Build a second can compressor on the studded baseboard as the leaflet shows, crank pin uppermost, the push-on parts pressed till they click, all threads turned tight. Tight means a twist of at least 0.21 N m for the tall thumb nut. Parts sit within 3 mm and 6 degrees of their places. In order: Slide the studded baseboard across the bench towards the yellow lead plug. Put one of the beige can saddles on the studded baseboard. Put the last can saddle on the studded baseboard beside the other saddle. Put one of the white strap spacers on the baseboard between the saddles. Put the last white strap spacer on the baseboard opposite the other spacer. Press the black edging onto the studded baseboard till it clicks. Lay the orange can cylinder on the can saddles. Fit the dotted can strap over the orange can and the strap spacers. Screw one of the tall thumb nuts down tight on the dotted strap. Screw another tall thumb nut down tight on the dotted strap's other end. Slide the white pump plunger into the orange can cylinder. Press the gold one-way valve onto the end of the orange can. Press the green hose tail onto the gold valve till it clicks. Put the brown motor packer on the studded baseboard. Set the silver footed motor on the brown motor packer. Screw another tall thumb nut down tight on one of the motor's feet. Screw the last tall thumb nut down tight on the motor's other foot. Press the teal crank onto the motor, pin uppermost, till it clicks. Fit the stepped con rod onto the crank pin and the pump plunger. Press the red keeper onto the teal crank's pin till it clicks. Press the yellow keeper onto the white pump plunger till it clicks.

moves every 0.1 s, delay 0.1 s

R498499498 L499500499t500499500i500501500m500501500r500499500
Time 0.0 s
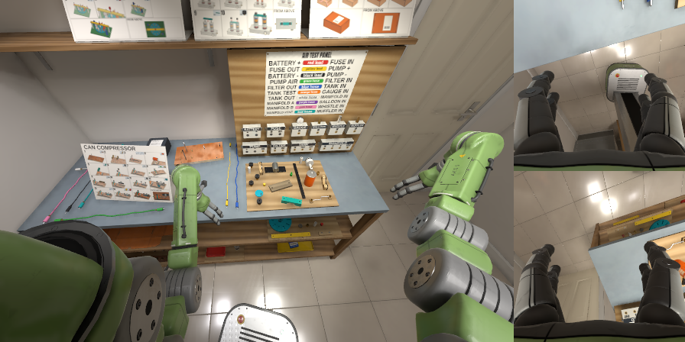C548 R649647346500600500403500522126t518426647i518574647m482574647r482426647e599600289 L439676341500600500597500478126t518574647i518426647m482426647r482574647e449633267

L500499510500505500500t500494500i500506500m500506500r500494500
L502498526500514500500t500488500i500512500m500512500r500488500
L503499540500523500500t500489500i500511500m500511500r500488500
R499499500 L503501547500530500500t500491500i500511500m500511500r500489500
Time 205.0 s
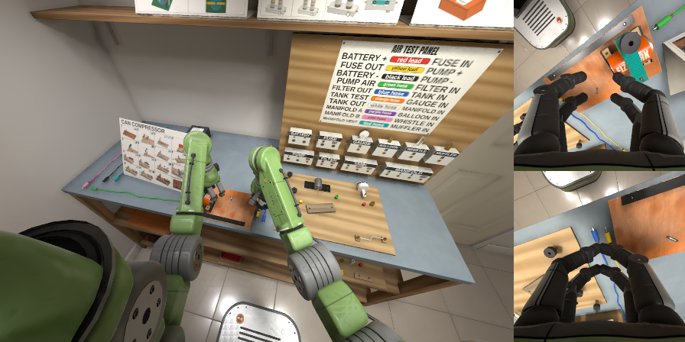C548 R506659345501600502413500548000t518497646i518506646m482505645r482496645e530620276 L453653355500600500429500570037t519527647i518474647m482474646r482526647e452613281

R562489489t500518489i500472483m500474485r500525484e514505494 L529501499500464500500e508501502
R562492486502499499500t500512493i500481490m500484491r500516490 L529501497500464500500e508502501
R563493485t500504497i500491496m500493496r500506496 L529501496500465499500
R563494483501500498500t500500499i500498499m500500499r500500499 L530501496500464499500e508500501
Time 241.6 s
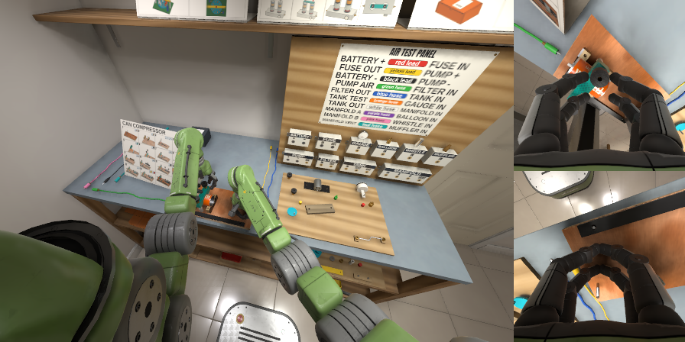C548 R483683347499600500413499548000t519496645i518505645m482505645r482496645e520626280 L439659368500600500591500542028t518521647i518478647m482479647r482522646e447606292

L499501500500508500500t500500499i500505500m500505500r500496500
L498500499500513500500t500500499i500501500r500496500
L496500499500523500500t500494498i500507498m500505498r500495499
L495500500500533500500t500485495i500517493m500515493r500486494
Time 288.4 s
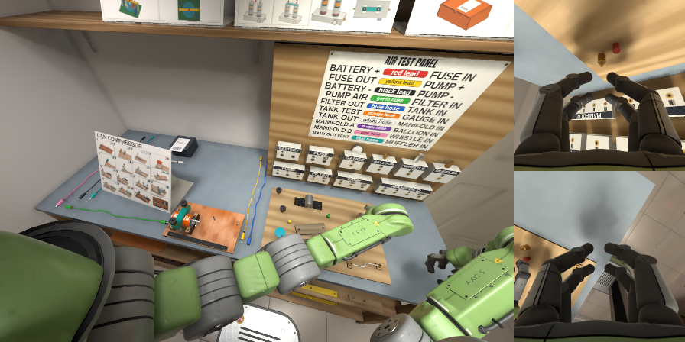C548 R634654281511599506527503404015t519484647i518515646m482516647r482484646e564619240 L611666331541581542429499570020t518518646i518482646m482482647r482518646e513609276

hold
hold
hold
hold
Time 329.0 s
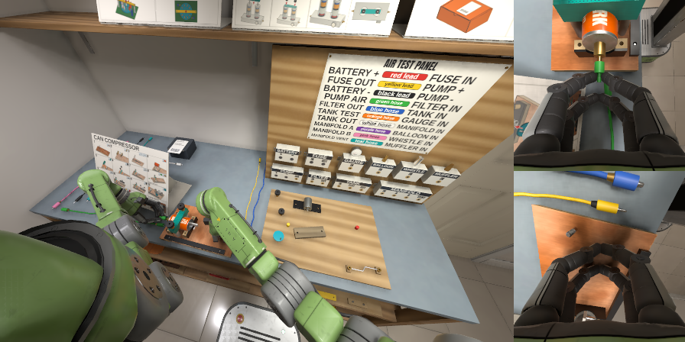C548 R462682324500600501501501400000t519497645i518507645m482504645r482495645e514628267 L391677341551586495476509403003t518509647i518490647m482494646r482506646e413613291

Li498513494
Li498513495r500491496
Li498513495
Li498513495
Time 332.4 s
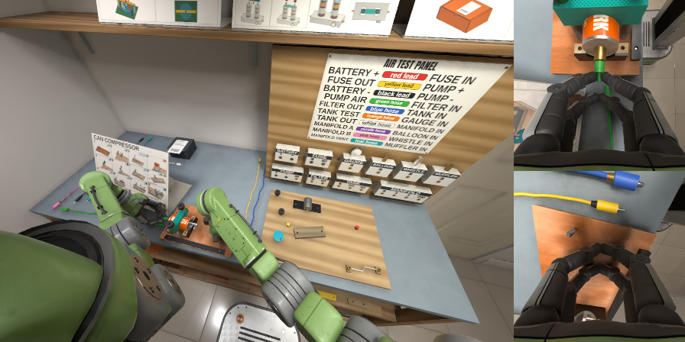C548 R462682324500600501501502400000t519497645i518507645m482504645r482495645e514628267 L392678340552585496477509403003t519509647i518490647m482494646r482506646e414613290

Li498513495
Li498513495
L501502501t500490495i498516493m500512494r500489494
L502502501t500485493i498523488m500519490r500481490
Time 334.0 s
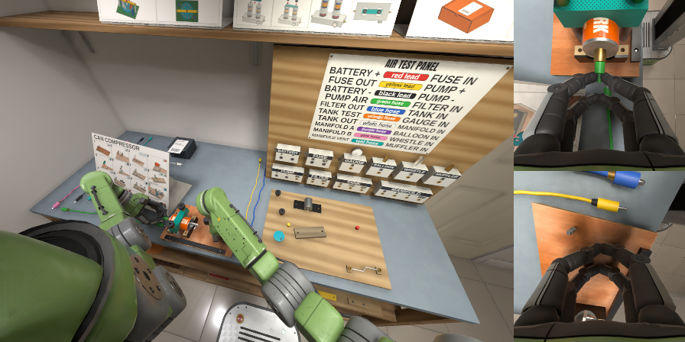C548 R462682324499600502501502400000t519497645i518507645m482504645r482495645e515628267 L394678340552585496478509403002t518508646i518490646m482495645r482505645e416613289

hold
L501502501
hold
R505518497i500476488m500475487r500524487 Lt500486493i500520490m500517491r500483491
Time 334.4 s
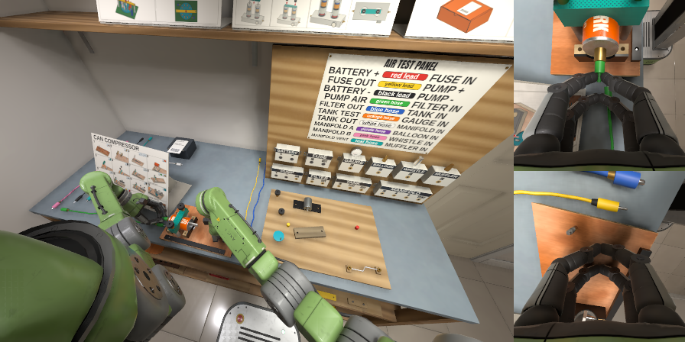C548 R462682324499600502501502400000t519497645i518507645m482504645r482495645e514628267 L393678340552585496477509403002t519508646i518490646m482495645r482505645e415613290

R505507497t500505497i500487494m500487494r500512494 Lt500495498i500507497m500506497r500494497
R507494497t500483501i500511500m500512500r500488500 Lt500501500i500499500m500499500r500501500
R517479498t500469501i500527501m500530501r500472501 Lt500501500i500499500m500499500r500501500
R529466500i500529502m500530501r500471501 Lt500502500i500499500m500499500r500501500
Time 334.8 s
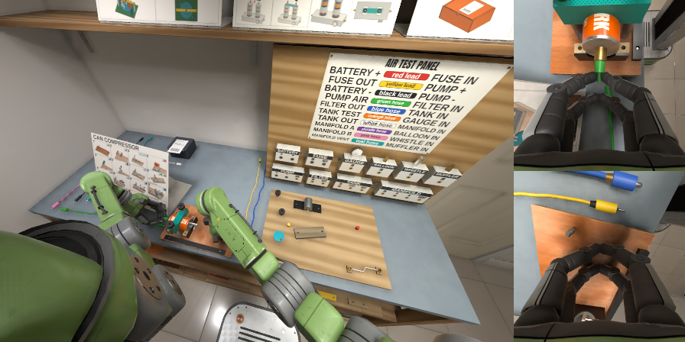C548 R464682322500600500501500400000t519493645i518507645m482506645r482493645e516627266 L394678339552585495477509403004t519509646i518489647m482494646r482506645e415613289

R544471499499499500500t500482500m500522501r500479501 Lt500502500i500498500m500498500r500502500
R555481500 Lt500505500i500495500m500494500r500506500
R559489501499499499500t500497500 Lt500507500i500493500m500490501r500510501
R561492502499498499500 L499498499t500506500r500509501
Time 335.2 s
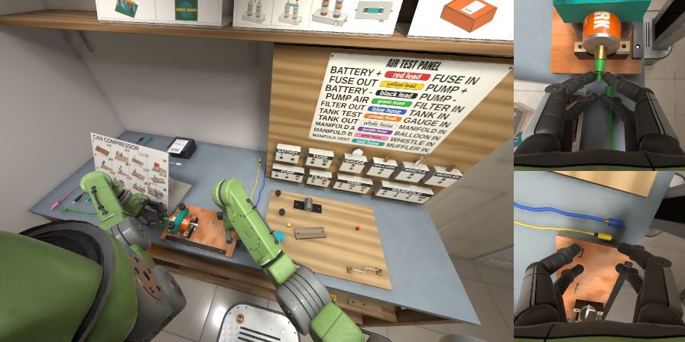C548 R479670323499600500502500400054t519465646i518535647m482535646r482465646e525626262 L394678339552585495477509403010t519513647i518487647m482491646r482509646e416613288

R561494502 L493488500500500501500m500494501r500506501
R561496501 L488476500501500504500m500497500r500503500
R561497501499499499500 L491466499503498514500
R561498501499498499500 L498461496505496525500r500501500
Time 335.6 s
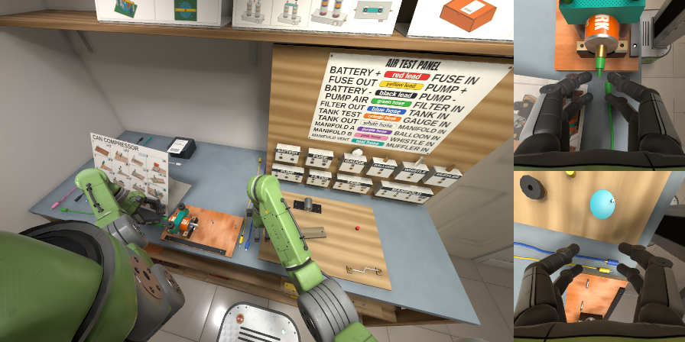C548 R504668323499600499504499400056t518464646i518536647m482536646r482464646e536626256 L391674339550586496477508403021t519519647i518481647m482482647r482518647e414610288

R563500500 L505460494507496531500
R562502500500499499500 L509463493507496531500
R560503501500499499500 L513473491505496527500
R555506502 L514484489504497520500
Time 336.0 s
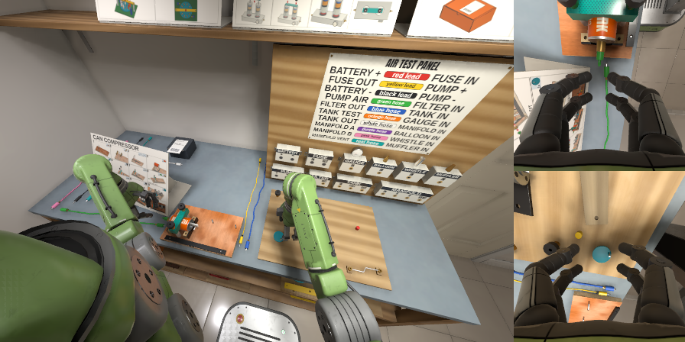C548 R529668325499600498506498400056t518464646i518536647m482536646r482464646e544625253 L390658338512599506480509402022t519519647i518481647m482481647r482519646e431613277

R543510501500499499500e507500499 L510493492502498511500e517517486
R529513500
R514509500
R505503500
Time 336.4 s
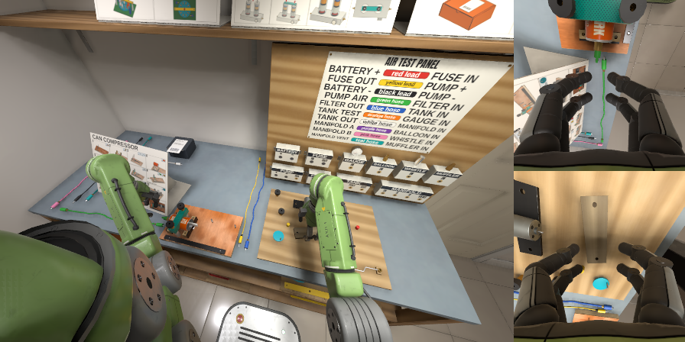C548 R547671325499600498507498400056t518464646i518536647m482536646r482464646e547625251 L393652336492599510481509402022t519519647i518481647m482481647r482519646e439618270

R501500499500500499500
hold
L501499498
hold
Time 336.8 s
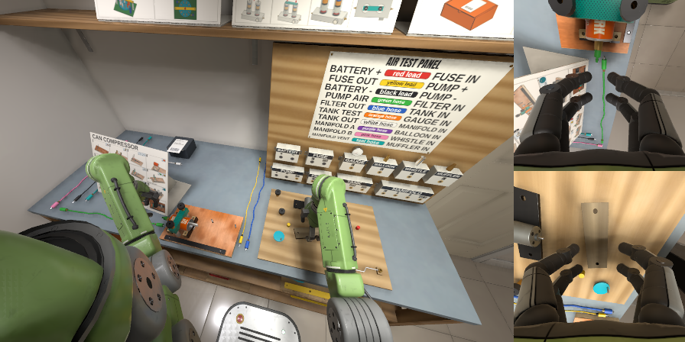C548 R549672325500600498507498400056t518464646i518536647m482536646r482464646e548625251 L393653336493599510481508402022t519519647i518481647m482481647r482519646e439618270

hold
L501499498
R501501499 L501499497
L501498497
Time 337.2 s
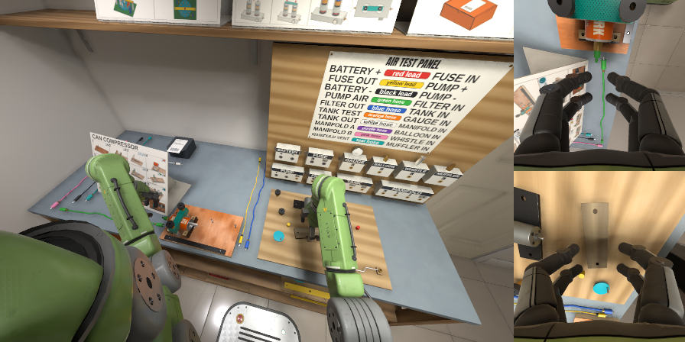C548 R549672326500600498507498400056t518464646i518536647m482536646r482464646e548625251 L393653335493599510481508402022t519519647i518481647m482481647r482519646e439618270

hold
L501499498
hold
R501501499
R506512501501500500500
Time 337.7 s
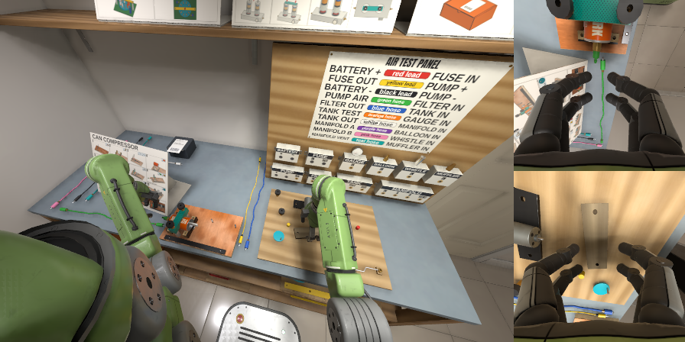C548 R549672326500600498507498400056t518464646i518536647m482536646r482464646e548625251 L394652335493599510481508402022t519519647i518481647m482481647r482519646e439618270

R511524504502500500500
R510527503
R505522500
R501513499
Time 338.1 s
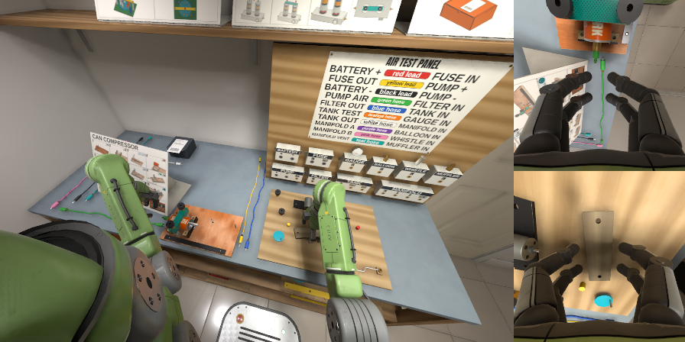C548 R552680327500600499507499400056t518464646i518536647m482536646r482464646e549629251 L394653335493599510481508402022t519519647i518481647m482481647r482519646e439618270

hold
hold
hold
R501500499t500502500i500498500m500498500r500502500
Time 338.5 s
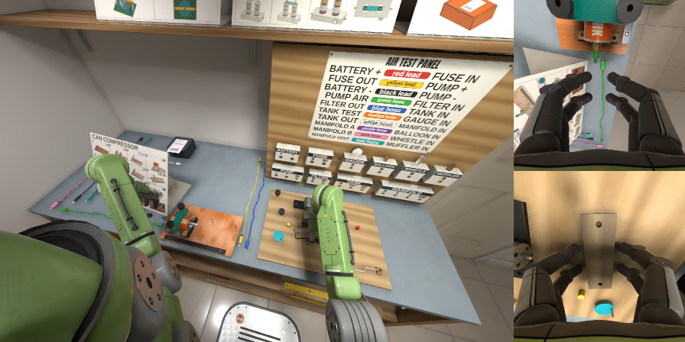C548 R552683327501600500507500400056t518464646i518536647m482536646r482464646e549631251 L394652335493599510481508402022t519519647i518481647m482481647r482519646e439618270

Rt500505500i500495500m500495500r500505500
hold
Rt500505500i500495500m500495500r500505500
Rt500504500i500495500m500495500r500505500
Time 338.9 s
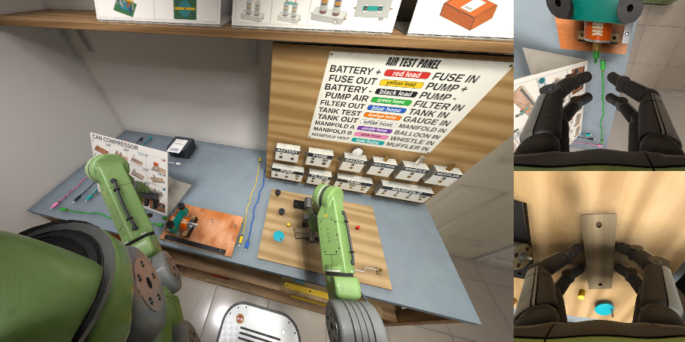C548 R552683327500600500507500400048t518468646i518532647m482532647r482468647e549631251 L394653335493599510481508402022t519519647i518481647m482481647r482519646e439618270

Rt500504500i500495500m500495500r500505500
Rt500504500i500495500m500495500r500505500
Rt500501500i500498500m500498500r500502500
Rt500505499i500491498m500492498r500508498
Rt500510498i500485496m500485496r500515496
R500498499t500512497i500482495m500483495r500518495
R497487499500501501500r500517495
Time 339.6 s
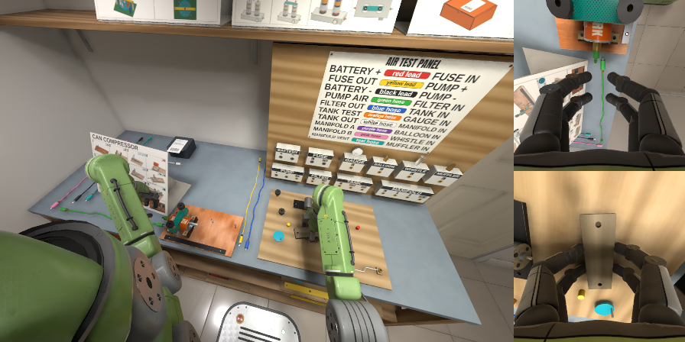C548 R552683327501600500507500400039t518472647i518527647m482527646r482472646e549631251 L394653335493599510481508402022t519519647i518481647m482481647r482519646e439618270

R491475499
R477470501500502500500
R461472503500504500500
R450477504500505500500
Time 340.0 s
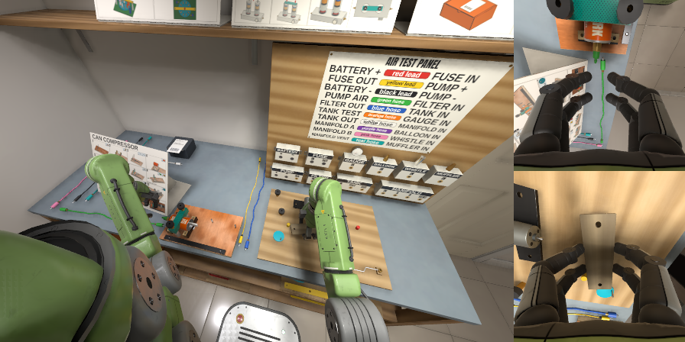C548 R545674327500600500505500400039t518472647i518527647m482527646r482472646e548628252 L394652335493599510481508402022t519519647i518481647m482481647r482519646e439618270

R445482504500505500500
R442488504500505500500
R441490504500506501500
R442493504500506501500
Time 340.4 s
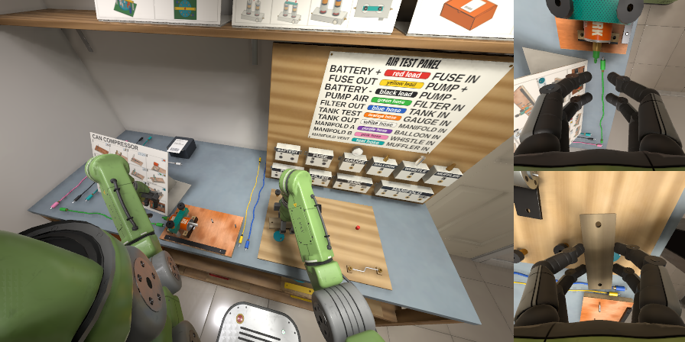C548 R522667329501600500497500400039t518472647i518527647m482527646r482472646e542625257 L394653335493599510481508402022t519519647i518481647m482481647r482519646e439618270

R442494504500506501500
R441495504500506501500
R441496503500506501500
R442498504500506501500
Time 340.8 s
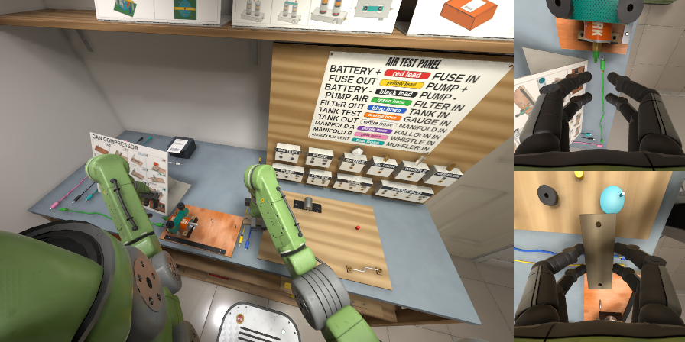C548 R496665331501600499488499401039t518472647i518527647m482527646r482472646e531623264 L394653335493599510481508402022t519519647i518481647m482481647r482519646e439618270

R442500504501505501500
R443502504501505501500
R446505504501504501500
R458509503501503501500
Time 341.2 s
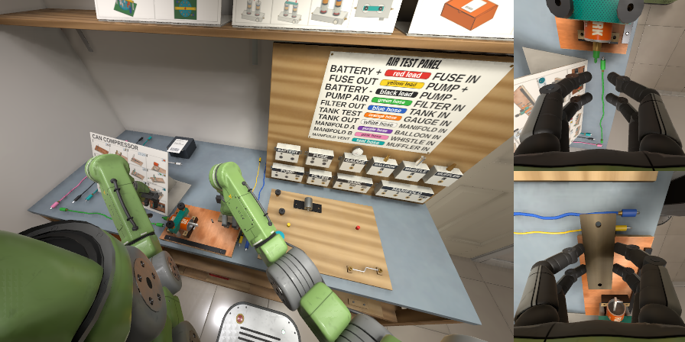C548 R472666333502600499480499402039t518472647i518527647m482527646r482472646e518620272 L394653335493599510481508402022t519519647i518481647m482481647r482519646e440618269

R472514501501502502500
R487511500
hold
R501499500
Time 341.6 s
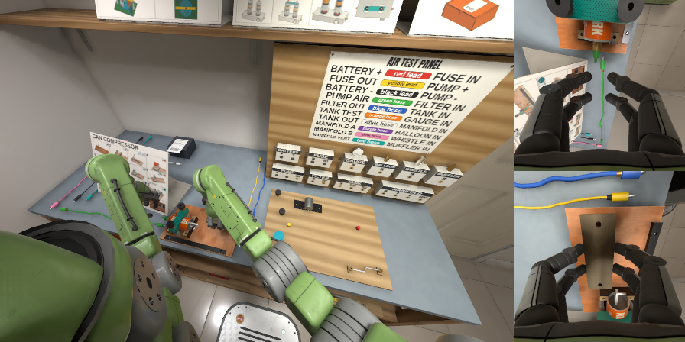C548 R461670334501600499478499402039t518472647i518527647m482527646r482472646e510619275 L394653335493599510481508402022t519519647i518481647m482481647r482519646e440618269

hold
hold
R502501499
R502503499
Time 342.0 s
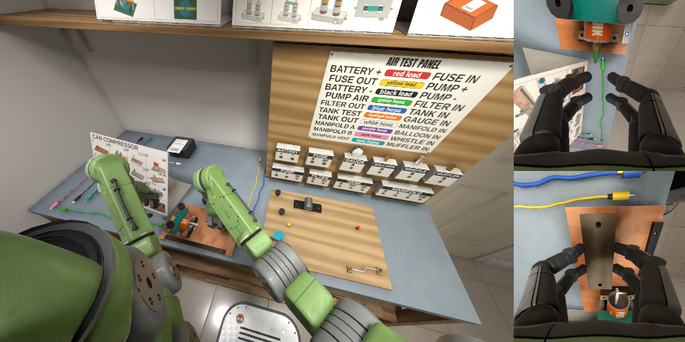C548 R461670334500600500478500402039t518472647i518527647m482527646r482472646e510619275 L394653335493599510481508402022t519519647i518481647m482481647r482519646e440618269

R503504499500501499500
R503504499
R502504499
R501504499
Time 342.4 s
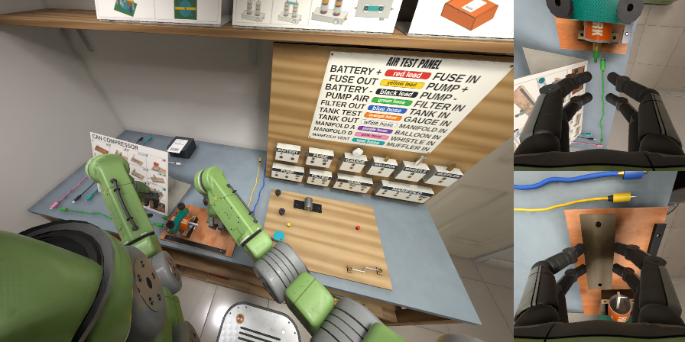C548 R462672334501600499477500403039t518472647i518527647m482527646r482472646e510620275 L394653335493599510481508402022t519519647i518481647m482481647r482519646e440618269

R501504499
R501505499
R501505499
R500504498
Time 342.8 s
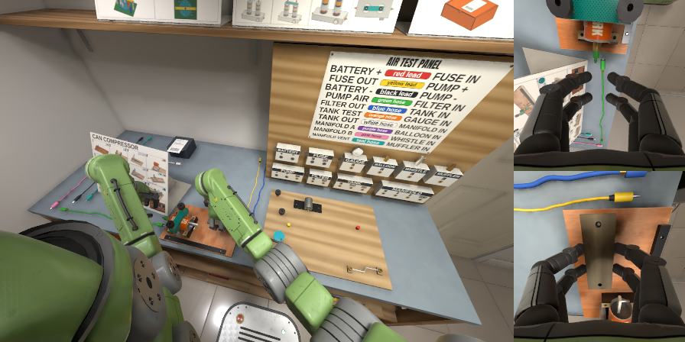C548 R462675334501600499477500403039t518472647i518527647m482527646r482472646e511621275 L394653335493599510481508402022t519519647i518481647m482481647r482519646e440618269

R500502498
R501501499
hold
hold
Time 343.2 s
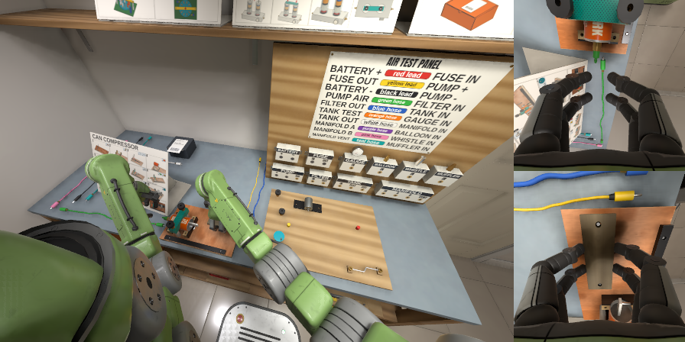C548 R462676334501600499477500403039t518472647i518527647m482527646r482472646e511621275 L394653335493599510481508402022t519519647i518481647m482481647r482519646e440618269

hold
hold
R501499498
R501498498
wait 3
R501506499
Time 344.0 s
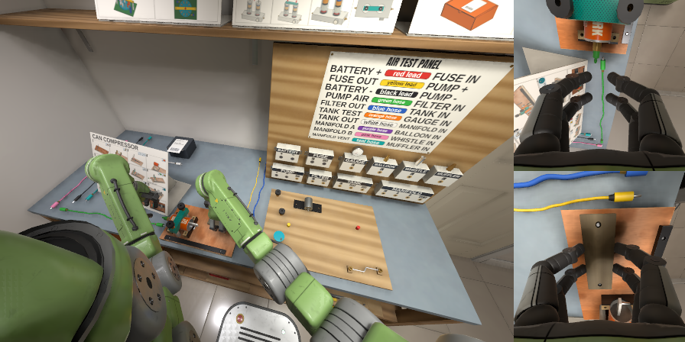C548 R462676334501600499477500403039t518472647i518527647m482527646r482472646e511621275 L394653335493599510481508402022t519519647i518481647m482481647r482519646e440618269

R501512499
R501512498
R501508499500500500500
R501504498
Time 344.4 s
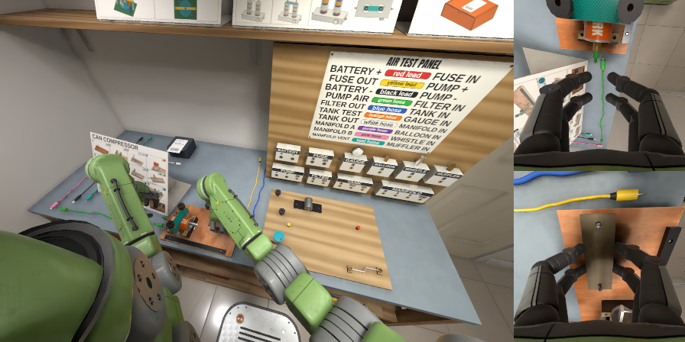C548 R462680334501600499477500403039t518472647i518527647m482527646r482472646e511622275 L394653335493599510481508402022t519519647i518481647m482481647r482519646e440618269

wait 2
Rt500506498i500491498m500492498r500508498
Rt501500500i500499500m500499500r500501500
Rt500499500i500501500m500501500r500499500
R501500499t500498500i500502500m500501500r500499500
Rt500498500i500502500m500502500r500498500
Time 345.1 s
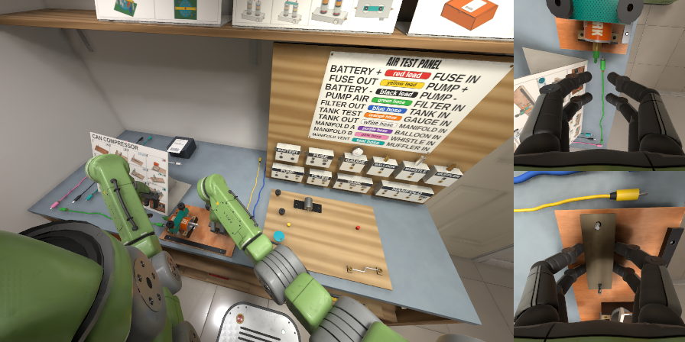C548 R462681334501600499477500403043t519470647i518529647m482529647r482471646e511623275 L394653335493599510481508402022t519519647i518481647m482481647r482519646e440618269

Rt500497500i500502500m500503500r500497500
Rt500494500i500507500m500508500r500492500
Rm500508500r500491500
Ri500507499m500508500r500492500
Rr500494500
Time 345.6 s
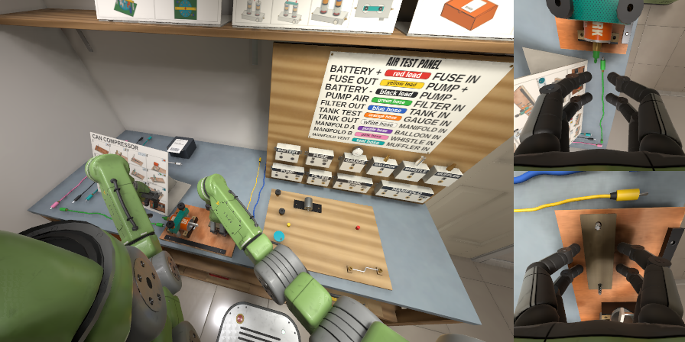C548 R462681334501600499477499403055t519465647i518535647m482536646r482464646e511623275 L394653335493599510481508402022t519519647i518481647m482481647r482519646e440618269

R502492499i500501500
R505477500500502500500i500499500r500497501
R517468505500508500500m500499500r500502500
R536469510500515500500m500497500r500504500
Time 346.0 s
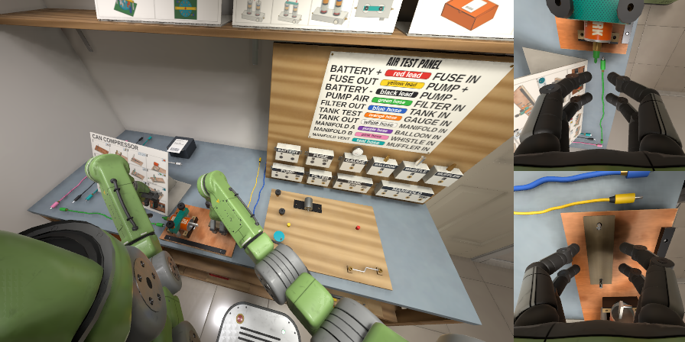C548 R464675334501600499475500403057t519464647i518537646m482539646r482460646e511622275 L394653335493599510481508402022t519519647i518481647m482481647r482519646e440618269

R551475514500521500500r500504500
R559482516500525499500
R561487517500529499500 L501499499
R561491518500531499500
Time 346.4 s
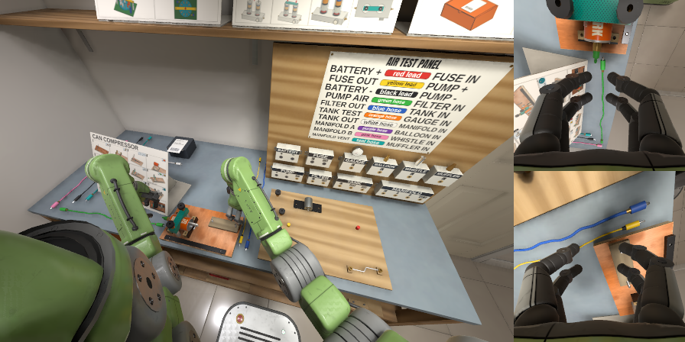C548 R485666341501600500446500416057t519464647i518537646m482537646r482464646e520622276 L394652335493599510481508402022t519519647i518481647m482481647r482519646e440618269

R562493518500532499500
R563495518500533500500
R563496517500533500500e525497508
R563497517500533499500
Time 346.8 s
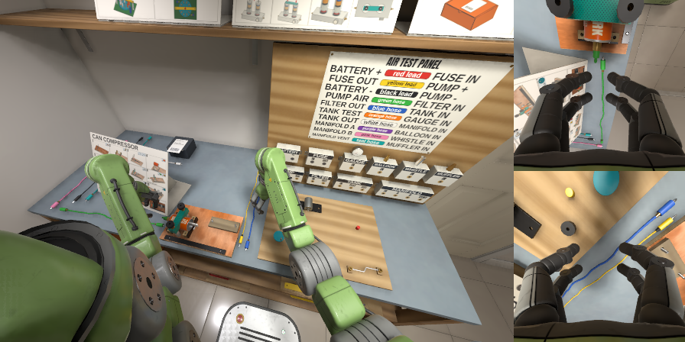C548 R510663349500600500414500450057t519464647i518537646m482536646r482464646e531623278 L394653335493599510481508402022t519519647i518481647m482481647r482519646e440618269

R562498517500532499500
R561500517501530500500
R561501518501528500500
R560503517500525499500
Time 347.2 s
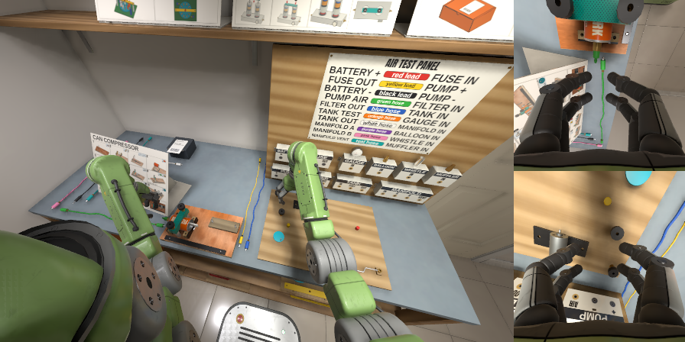C548 R536664357499600500400499493057t519464647i518537646m482536646r482464646e542623282 L394654335493599510481508402022t519519647i518481647m482481647r482519646e439618269

R552506514500520499500
R540511510501514499500
R524511505501508500500
R510505502
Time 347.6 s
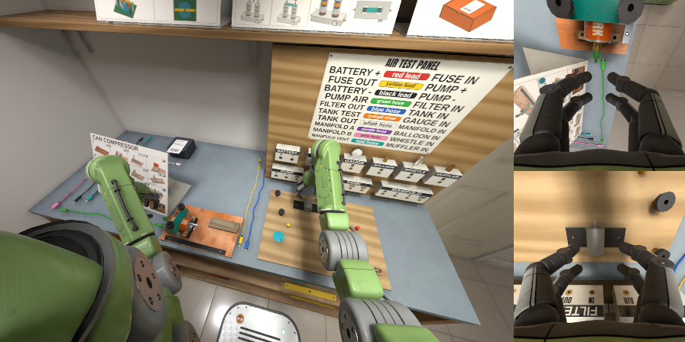C548 R555668362500600499402500520057t519464647i518537646m482536646r482464646e551622287 L393653335493599510481508402022t519519647i518481647m482481647r482519646e439618269

hold
R499499498501500499500
hold
hold
